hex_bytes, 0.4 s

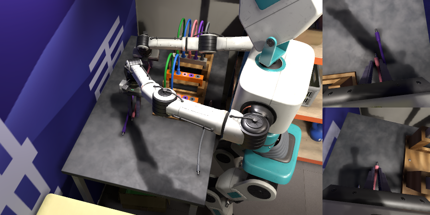R -65 1104 1222, 8 91 41, 98 0 -18, 13. L -129 1105 883, -5 97 -23, -97 0 23, 24. Base. Camera 1120, 0 77 64, 100 0 0

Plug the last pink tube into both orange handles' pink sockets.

800800800800800800FF57FF80880E8017FF7EEFFF800800800
